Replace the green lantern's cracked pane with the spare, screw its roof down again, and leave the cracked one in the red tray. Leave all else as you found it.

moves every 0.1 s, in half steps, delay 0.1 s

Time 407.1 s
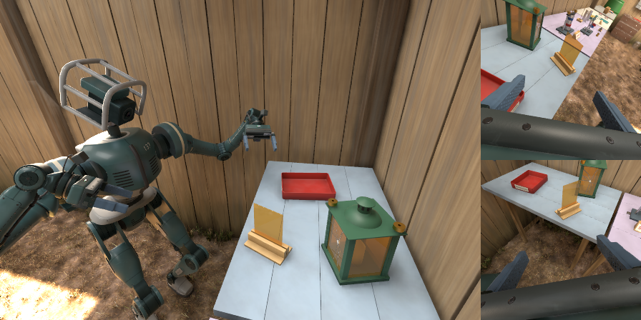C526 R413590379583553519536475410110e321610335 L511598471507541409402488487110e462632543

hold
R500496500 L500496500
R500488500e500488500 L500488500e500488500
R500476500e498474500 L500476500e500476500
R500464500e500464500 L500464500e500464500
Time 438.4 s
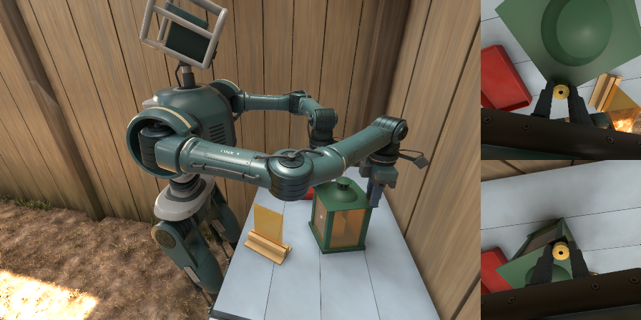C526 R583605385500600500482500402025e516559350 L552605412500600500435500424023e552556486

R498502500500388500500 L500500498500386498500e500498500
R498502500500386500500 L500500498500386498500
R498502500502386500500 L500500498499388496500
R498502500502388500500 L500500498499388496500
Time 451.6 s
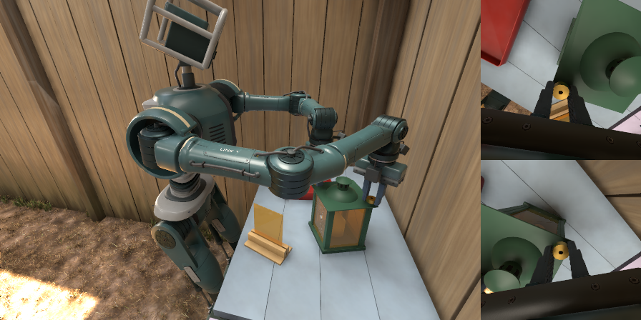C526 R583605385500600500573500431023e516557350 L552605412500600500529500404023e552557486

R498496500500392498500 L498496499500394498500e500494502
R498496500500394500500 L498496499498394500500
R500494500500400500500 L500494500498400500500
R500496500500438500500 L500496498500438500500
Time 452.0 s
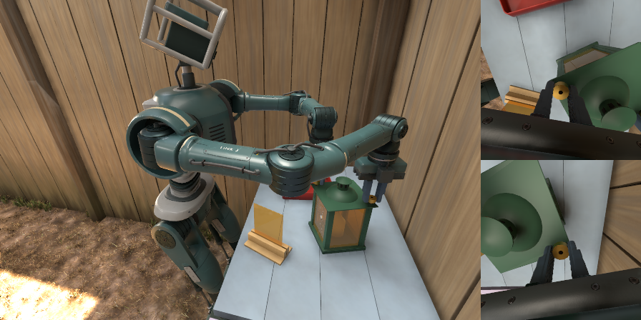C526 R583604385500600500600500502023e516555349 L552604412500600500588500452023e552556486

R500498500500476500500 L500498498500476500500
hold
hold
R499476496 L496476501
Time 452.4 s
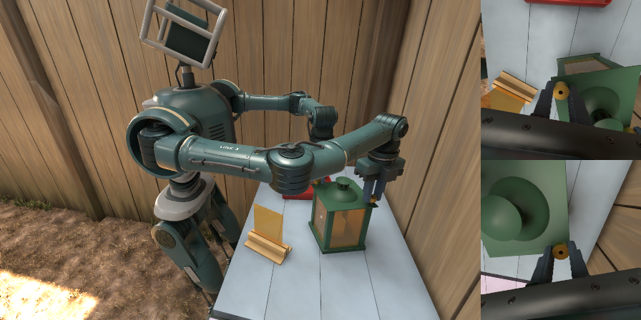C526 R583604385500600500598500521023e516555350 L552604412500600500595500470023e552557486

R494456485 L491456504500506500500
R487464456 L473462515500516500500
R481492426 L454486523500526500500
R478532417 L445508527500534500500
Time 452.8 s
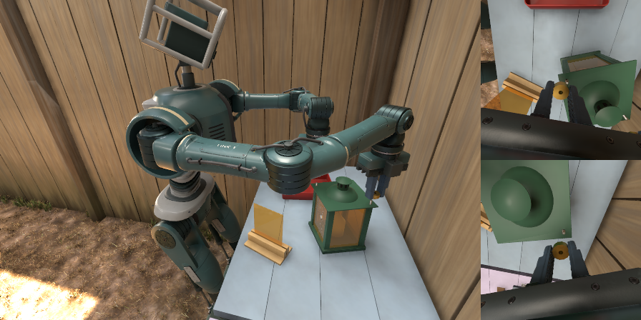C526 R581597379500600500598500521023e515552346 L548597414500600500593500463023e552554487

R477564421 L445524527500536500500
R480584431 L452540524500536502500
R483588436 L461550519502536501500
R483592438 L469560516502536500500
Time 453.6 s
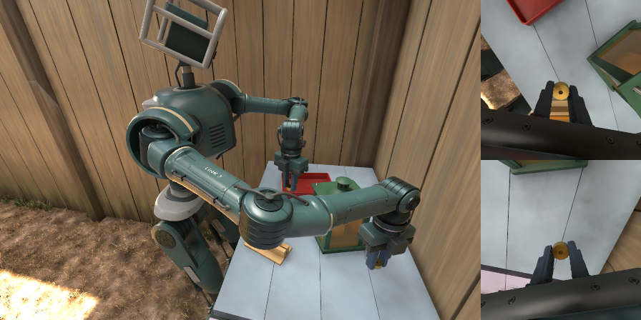C526 R574631350499600500598501521023e502566329 L531618422500600501560501420023e551564494

R489568463 L476570512500536500500
R494554477 L477570514500536500500
R497544486 L478570513500534500500
R499538496 L482564510500530500500
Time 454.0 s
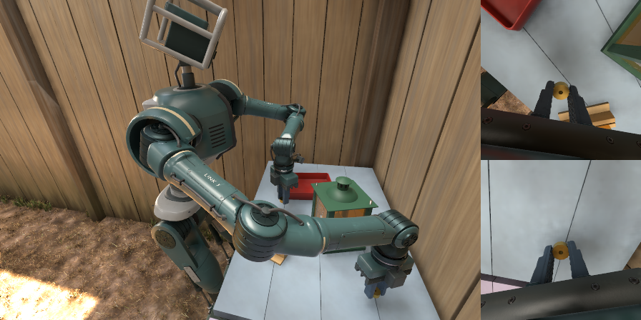C526 R572644342499600500598501521023e499573328 L526631424500600500540500408023e549571495

R500536500 L485558508500524500500
R500520500 L491550504500516500500
L494542501500508500500
R498504500 L498536500
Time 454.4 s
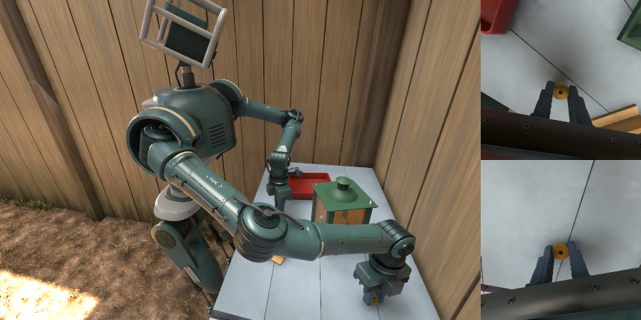C526 R572650342500600500598500521023e500576330 L523645426500600500522500402023e547577496

L500534500
L500520500
hold
L500502500
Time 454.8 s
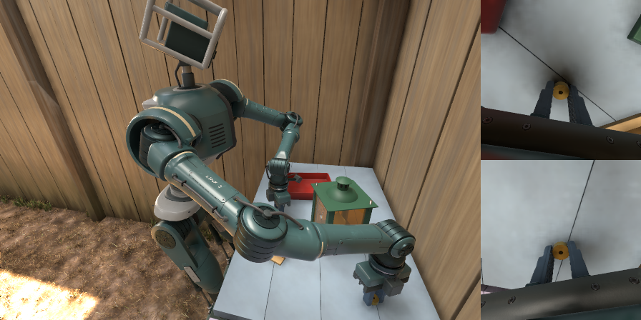C526 R572650342500600500598500521023e499576330 L523650426500600500521500402023e546580496

hold
R498504500500500500517 L500502500500500500517
hold
hold
hold
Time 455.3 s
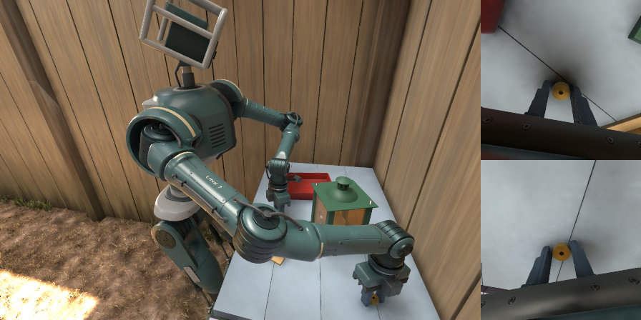C526 R571651342500600500598500522036e499576330 L523651426500600500521500402037e546580496

R500494500 L500496500
R502472500 L502474500e508480500
R500446502501504498500 L504446501500504500486
R498420511501512496500 L519428502499516494500
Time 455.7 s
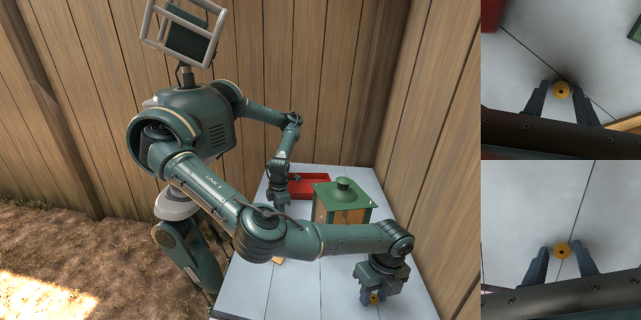C526 R571649342500600500598500521040e499575329 L523649426500600500521500402040e546579496

R496408519502524491526 L537424501495532489500
R495402532505536486500e473472465 L554434504494544485500
R491406541508546482500e472480468 L564446503495552481500
R493406547510552481500 L568454502497556478500
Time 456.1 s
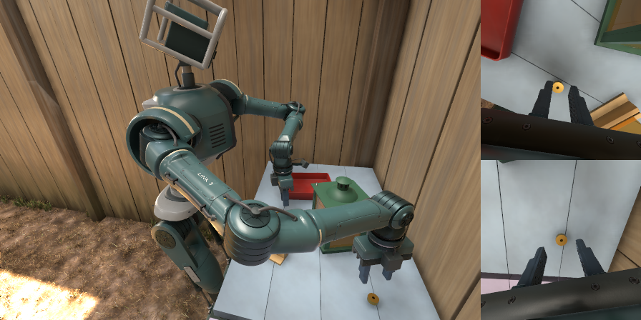C526 R571630346507600501600493505053e495568322 L530633427507600496500496400026e549568499

R493408547512552481500 L568454502499556478500
R493406547514552482500 L569454504501556477500
R490408545516552482500 L569454504502554475500
R489412550520552481500 L566454503504554472500
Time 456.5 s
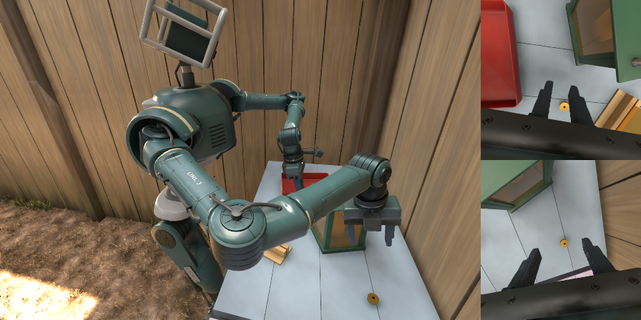C526 R569610356523597504592480467066e490563317 L545623427521597489459498409026e550558506

R489418556523554482500 L566454503506554472500
R489428564525554484500 L569454504508554471500e491458525
R486440569526552481500 L569454504510552471500
R483456576528550481500 L567452505513550470500
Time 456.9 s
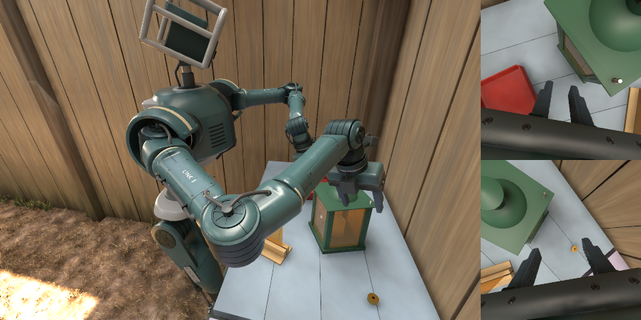C526 R566592368538592507568477431066e490560316 L559613428534592481428513432026e548550512

R481468583531550482500 L566452503513550468500
R479480587531548484500 L566454503515548468500
R480490589532544486500 L565456505515544470500
R482498572528534487500 L550464503514536474500
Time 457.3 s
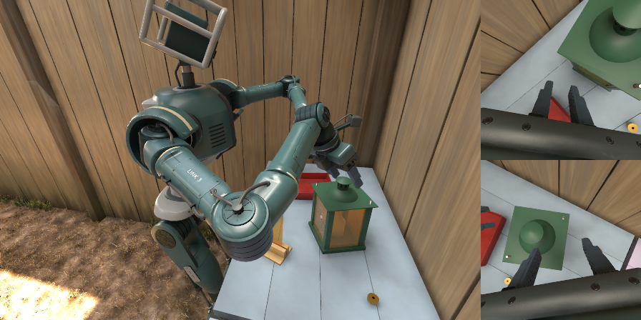C526 R563585383552585509540485409066e494562319 L572604429546585475415534460026e546544516

R486502553520524491500 L535474502510526481500
R492502529511514495500 L518486500506512490500
hold
R500502500 L500500500
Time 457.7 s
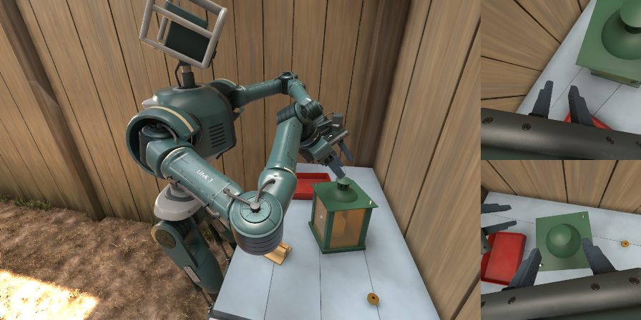C526 R559584397561579510517499402066e499565325 L582597429553580471415551484026e545541519

L500500500500500500500
hold
R502502500500500500496
R515518501
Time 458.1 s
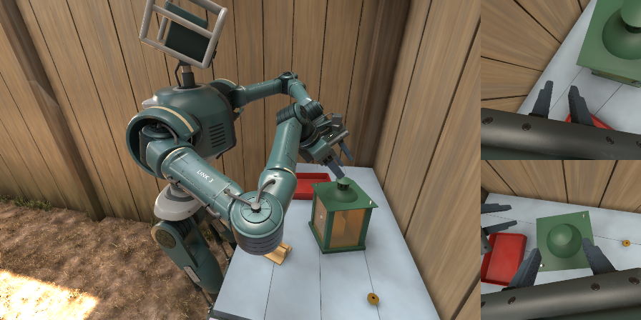C526 R559584397561578510516500401066e499566325 L582597429553579471416551485026e545541518

R528534504
R534542504
R534542504
R530536505
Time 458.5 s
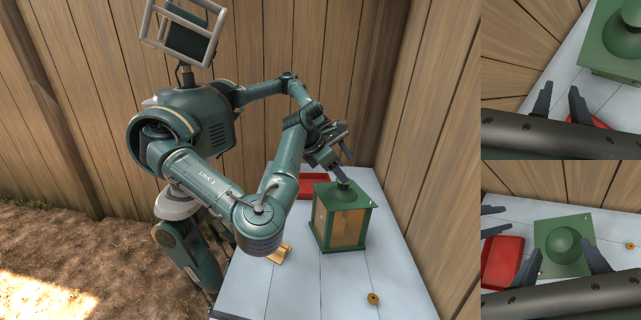C526 R564590398561578510516500401062e499569326 L582597429553579471416551484026e545541518

R526530504
R521526503
R519524504
R511516502
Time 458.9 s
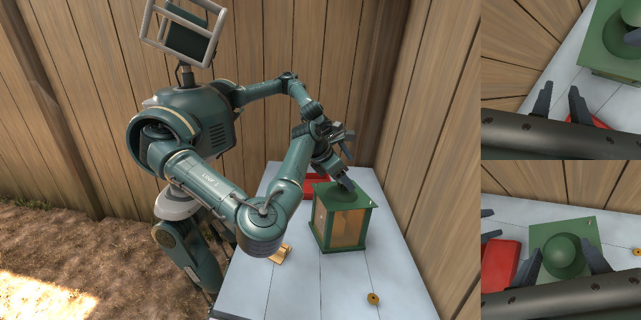C526 R570597399561578510516500401062e500572329 L582597429553579471415551484026e545541518

hold
hold
R500498500500500500460
R500500500500500500460
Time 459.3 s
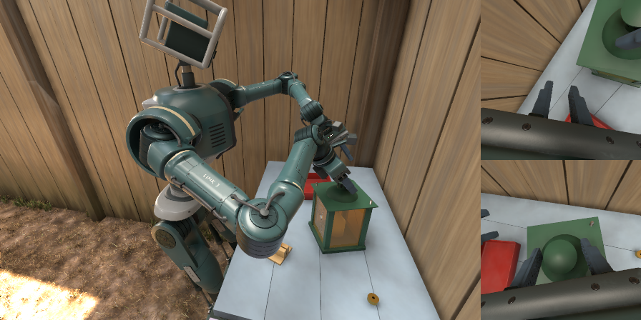C526 R571599399561578510516500401062e500573329 L582597429553579471415551484026e545541518

R500500500500500500460
R500500500500500500460
R500500500500500500490
R500500500500500500490
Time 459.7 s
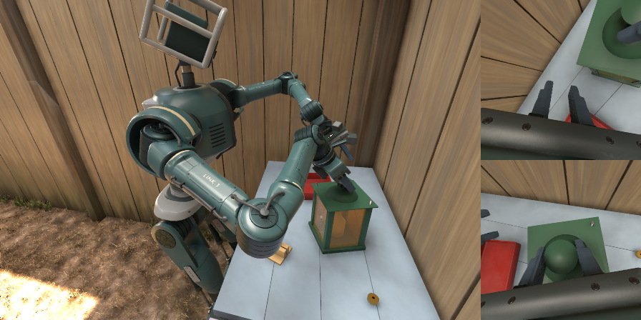C526 R571599399561578510516500401045e500573329 L582597429553579471415551484026e545541518

R500500500500500500490
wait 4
R500480500
R500458498
R503446495
R503450485500502500500 L497498497
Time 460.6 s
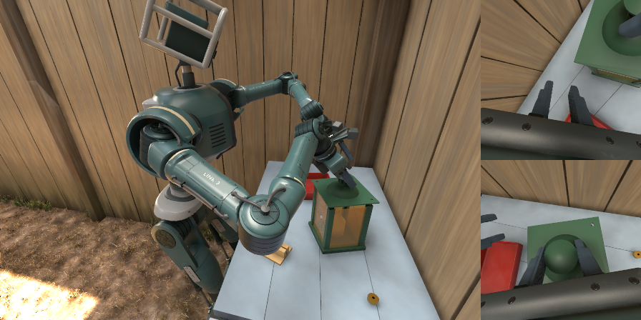C526 R571594399561579510516500401045e501571329 L582597429553580471415551484026e545541518

R509464459500506500500e488476476 L486494485504500507500
R516476428500510500500e475480465 L472488470508500517500e511476460
R520490403500512500500e461488456 L460484454514500523500
R522496392500514500500 L450484446517500527500
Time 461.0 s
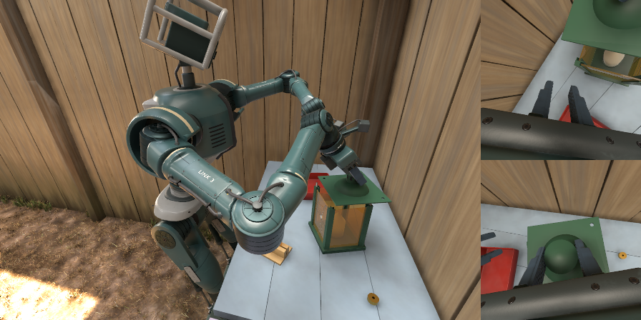C526 R574587388561579507511500401045e499566325 L578596425547585474412545486026e547539514

R523498388500514500500 L445486441517500529500
R523498388500514500500 L445492441516500531500
R523498388500514498500 L445496441516500531500
R522498392498514499500 L445500441516500531500
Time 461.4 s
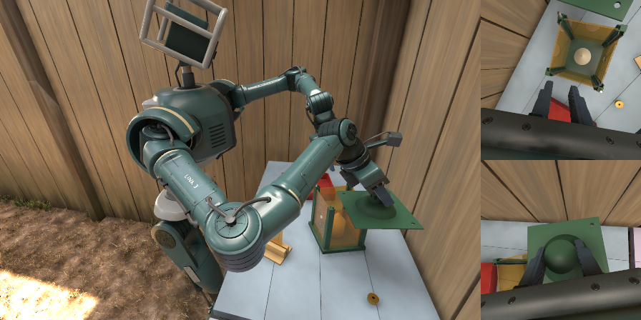C526 R579587364561579501501501400045e490565317 L567593412527595485404525491026e550534497

R516498412498512499500 L445506443517500529500
R512498438500510498500 L448510445515500527500
R506500466 L456510455511500522500
L470506468508500517500
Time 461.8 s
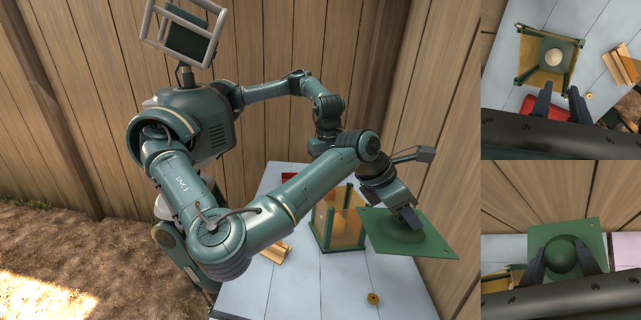C526 R582587347562578496494500400045e484564313 L557594401508600496401508493026e550535478

L484504485504500509500
hold
L500500500
hold
L502504500
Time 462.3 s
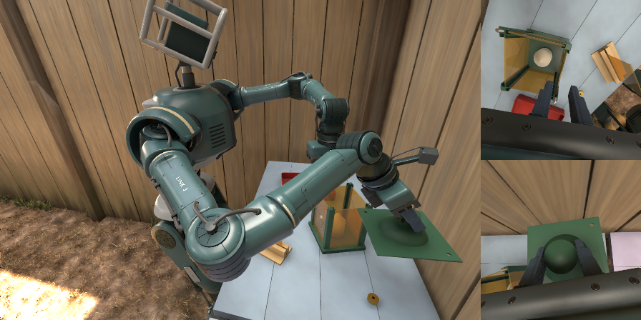C526 R582588346562578495493500400045e484564313 L552595397500600500400500493026e549537472

L500524500
L500546500
L500558500
L500558500
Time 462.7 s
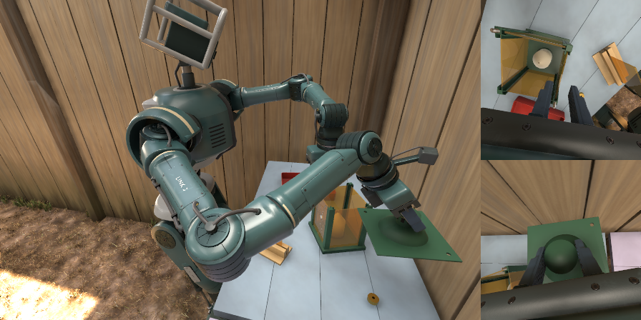C526 R582588346562578495493500400045e484564313 L553600397500600500400500493026e549539472

L499552502
L500546502
L500544500500502500500
L500538500
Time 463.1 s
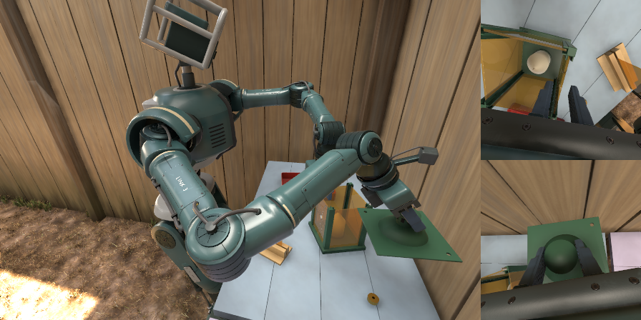C526 R582587346562578495493500400045e484564313 L553612397500600500400500493026e550545471

L500522500
L500506500
hold
L498500500500500500474
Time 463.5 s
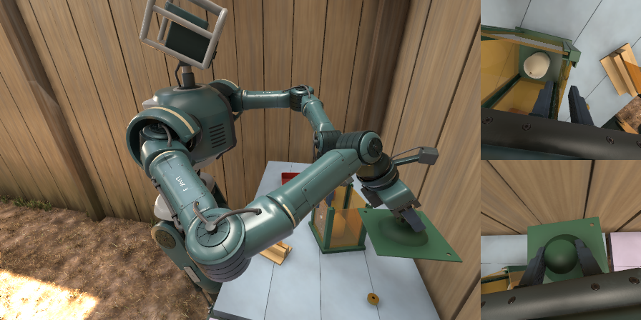C526 R583588346562578495493500400045e484564313 L553617397500600500400500494026e550548471

hold
hold
hold
hold
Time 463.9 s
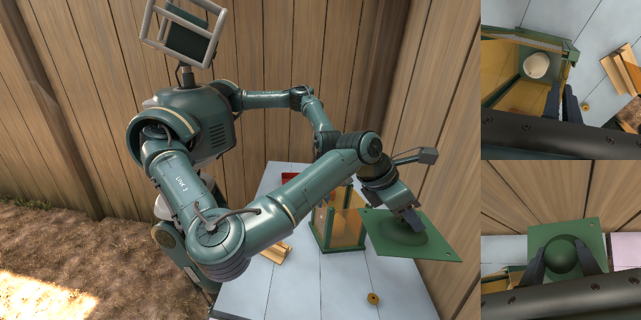C526 R582588346562578495493500400045e484564313 L552617397500600500400500494003e550548471

hold
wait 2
L500468500
L500438500
L500414500e497448503
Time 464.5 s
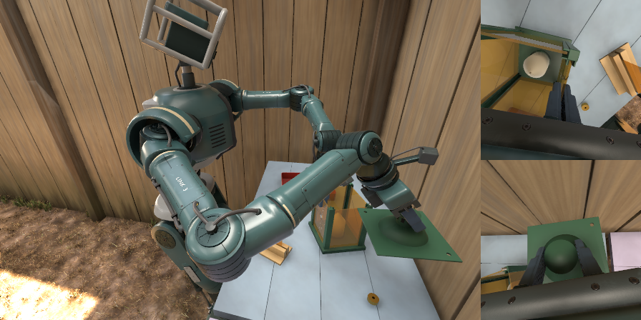C526 R583588346562578495493500400045e484564313 L553615397500600500400500494002e550547471

L500406500
L500402500
L500402500
L500404500
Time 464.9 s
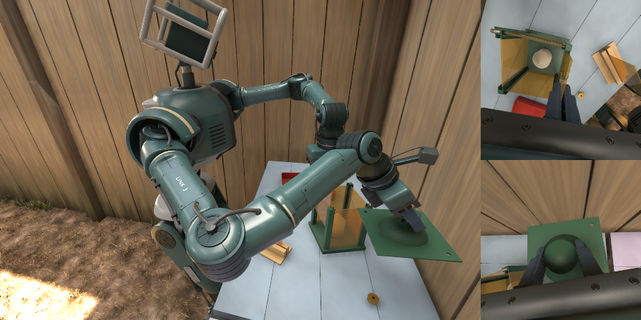C526 R582588346562578495493500400045e484564313 L552595397500600500400500494002e549536472

L499404502
L494408510500500502500
L484420520501500506500
L464464548501502512500
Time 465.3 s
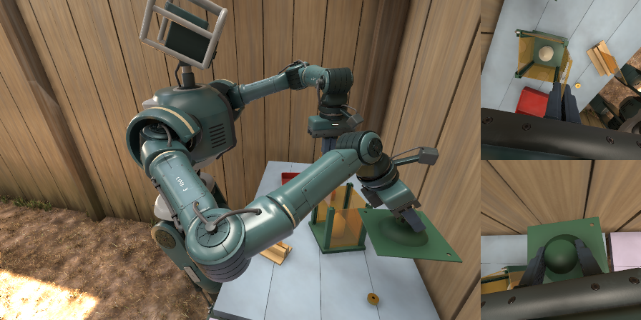C526 R583588346562578495493500400045e484564313 L552575398499600500400499494002e547527472

L446510574503506520500
L445540591504506526500
L459552594503506528500
L481556595502506526500
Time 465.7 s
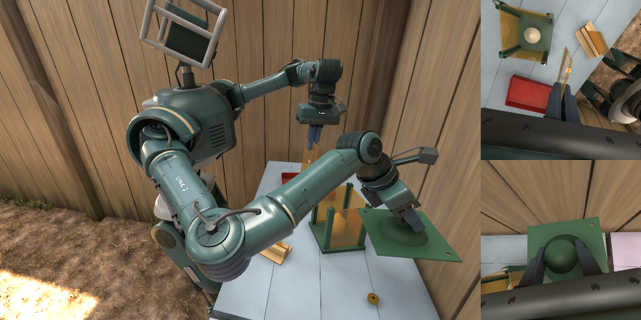C526 R582588346562578496493500400045e484564313 L544572409489599501401489497002e549528485

L504558594502506526500
L520560592502506526500
L531560589502506526500e492544570
L535558588502506524500
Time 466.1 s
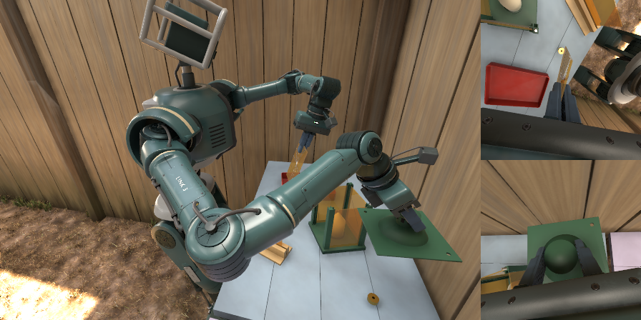C526 R582588346562578496493500400045e484564313 L541584429470595503405470501002e550540504

L537556588501506522500
L537554588501506522500
L537554588500506525500
L535554588500506525500
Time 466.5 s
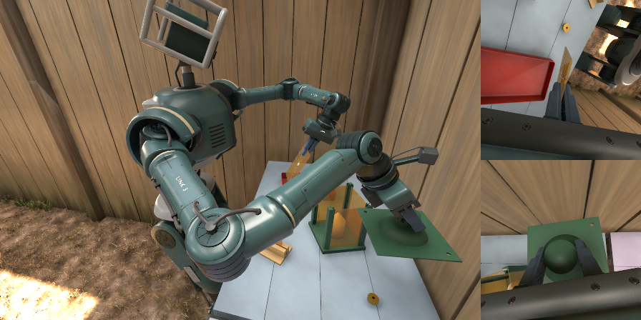C526 R582588346562578495493500400045e484564313 L550598450452588505412452505002e547548516

L534552582501506522500
L528542567500504518500
L520530549501502512500e496504507
L510514526499502506500e499494502
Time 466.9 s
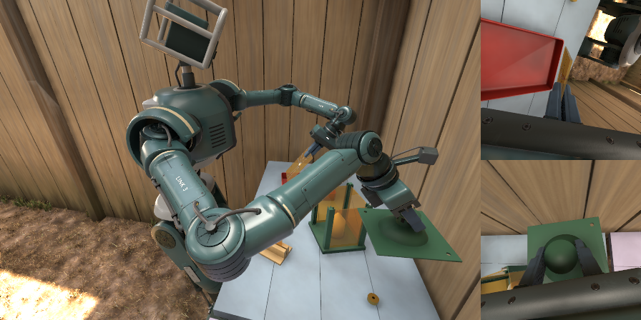C526 R583588346562578495493500400045e484564313 L557609468438578507422438508002e544555521

hold
L500500500
hold
L498504500
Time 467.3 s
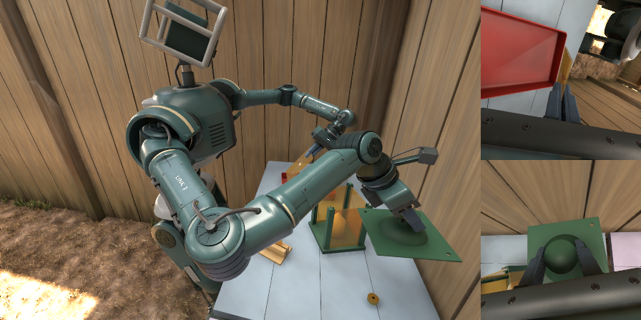C526 R582588346562578495493500400045e484564313 L559611471436577507424436509002e544555521

L492526500
L484548500500502500500
L483554498
L487546499
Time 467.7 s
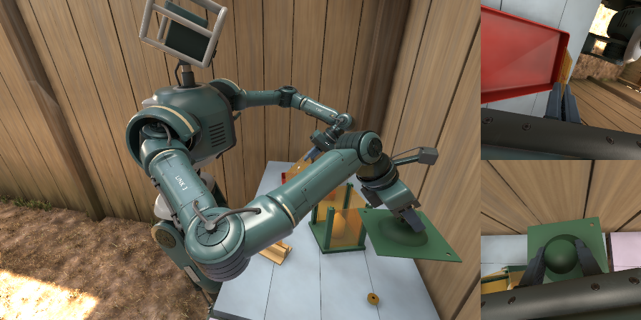C526 R582588346562578495493500400045e484564313 L557616471436577508424436510002e544557522

L494540499
L496534499
L498518500
L500506500502502500514
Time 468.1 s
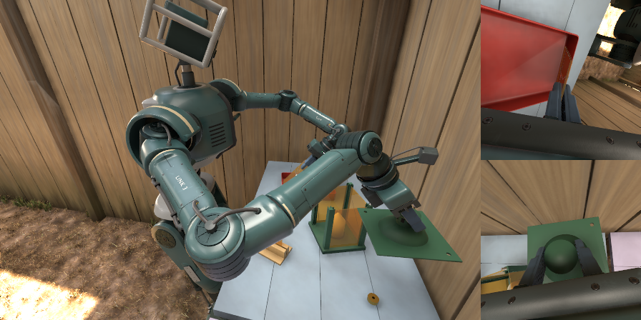C526 R582588346562578495493500400045e484564313 L555625471436577508424436510002e544561521

L500502500
L500504500500500500526
L502508500
L506512501499500496522
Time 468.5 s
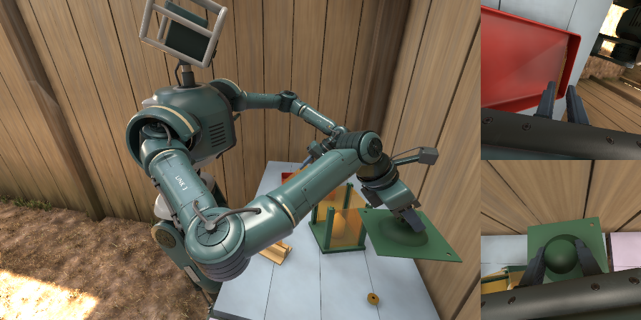C526 R582588346562578495493500400045e484564313 L555627471437577509424436510023e544562520

L510516498498500492500
L510520498498500490518
L510522500499500488500
L508524500499500488508
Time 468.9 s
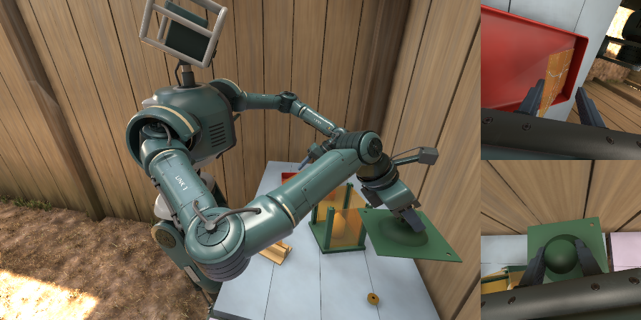C526 R582588346562578495493500400045e484564313 L557630470440580508421440511054e544563520

L510530500497500486500
L512534499497500486500
L512534499499500486500
L512532497499500486500
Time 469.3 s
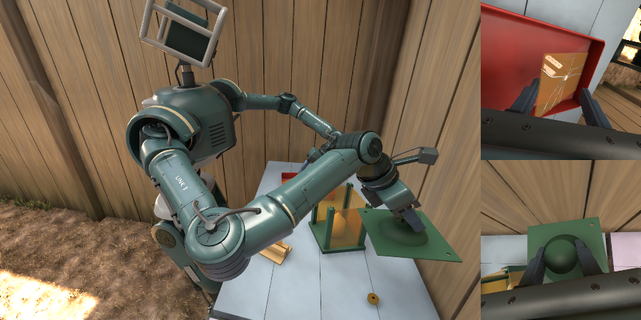C526 R582588346562578495493500400045e484564313 L559637470448585506415448511062e543564521

L510530498499500488500
L508526498497500488500
L508520498498500490500
L508514500498500492500e502494501
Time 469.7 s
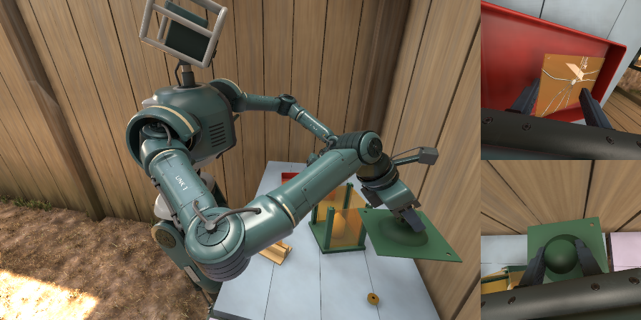C526 R583588346562578495493500400045e484564313 L562643470456590506411456512062e543566521

L510508500e505496495
L514500499
L516498498
L516500498
